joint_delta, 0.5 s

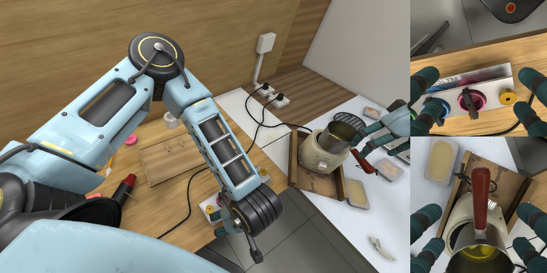R joints 99 44 -96 76 96 -92 -88, 559 -267 247, 0 0 -100, -50 87 0, 66, tips 19 -40 131, 19 42 132, -19 42 132, -19 -42 132. L joints 100 7 -116 127 -99 72 -106, 257 14 106, 10 10 -99, -68 73 1, 70, tips 19 43 131, 19 -43 131, -19 -43 131, -19 43 131. Torso joints 685. Base. Head 26 51. Camera 122 31 628, 56 27 -78, 44 -90 0

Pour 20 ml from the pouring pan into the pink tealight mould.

R455503492510478546511467t500517500i500484499m500484499r500516499 L500500500500500500501501t500500500i500500500m500500500r500500500 B500500500
